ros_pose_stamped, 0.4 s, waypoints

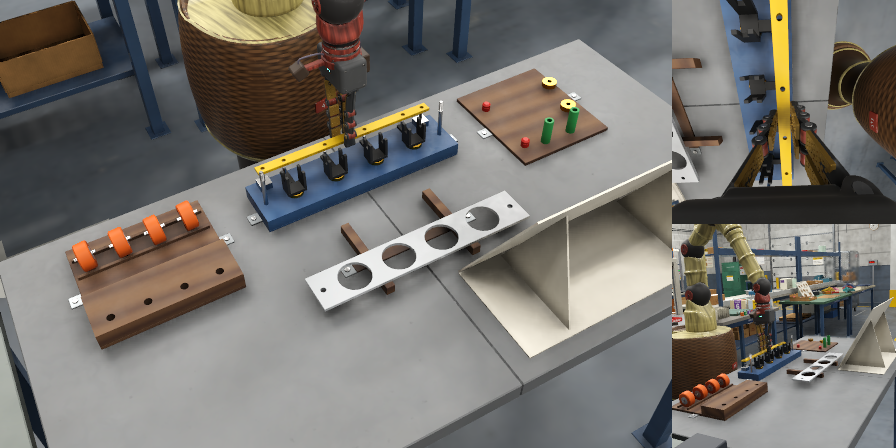R 422 -138 82, 0 -1 -100, -97 24 0, 19. Camera 1237 -832 992, -53 43 -73, 67 74 -5
pose: {position: {x: 0.4224, y: -0.1379, z: 0.0816}, orientation: {x: 0.614, y: -0.789, z: 0.003, w: 0.002}}
gripper: {position: 0.0191}

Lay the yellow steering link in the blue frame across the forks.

pose: {position: {x: 0.4219, y: -0.1383, z: 0.0727}, orientation: {x: 0.613, y: -0.790, z: 0.004, w: -0.001}}
gripper: {position: 0.0095}
